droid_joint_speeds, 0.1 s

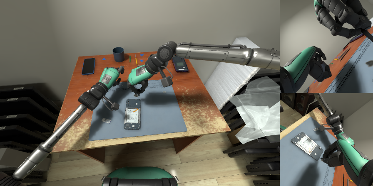R joints 95 35 -100 99 102 -48 -38, 467 6 846, 8 -5 -100, -7 100 -6, 0, tips 13 38 125, 21 48 122, 4 54 122, -9 33 67, -19 34 62. L joints 15 30 -27 103 -3 -7 23, 590 99 824, 73 -26 -63, -52 38 -76, 10, tips 17 -29 107, 18 -65 108, 6 -43 74, -10 -40 66, -21 -40 60. Torso joints 217. Base. Head 0 44. Camera 148 0 1258, 60 0 -80, 0 -100 0

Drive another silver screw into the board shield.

[0.00, 0.00, 0.00, 0.00, 0.00, 0.00, 0.00, 1.00, 0.000, 0.000, 0.000, 0.000, 0.000, 0.000, 0.000, 0.000, 0.000, 0.000, 0.000, 0.000, 0.000, 0.000, 0.000, 0.00, 0.00, 0.00, 0.00, 0.00, 0.00, 0.00, 0.89, 0.000, 0.000, 0.000, 0.000, 0.000, 0.000, 0.000, 0.000, 0.000, 0.000, 0.000, 0.000, 0.000, 0.000, 0.000, 0.000, 0.000, 0.000, 0.00, 0.00, 0.00]
